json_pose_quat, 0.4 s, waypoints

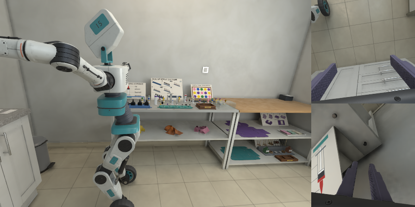R 105 -837 129, -26 -22 -94, 65 -76 0, 27. L 386 600 244, 0 0 -100, 0 100 0, 128. Base. Camera -174 1085 469, -10 -96 -28, -100 9 4
{"right": {"position": [0.105, -0.837, 0.129], "rotation": [0.058, 0.924, 0.341, -0.163], "gripper": 0.027}, "left": {"position": [0.386, 0.600, 0.244], "rotation": [0.000, 0.000, 1.000, 0.000], "gripper": 0.128}, "base": [0.000, 0.000, 0.000]}

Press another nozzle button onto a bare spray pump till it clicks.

{"right": {"position": [0.105, -0.837, 0.045], "rotation": [0.059, 0.924, 0.341, -0.163]}}
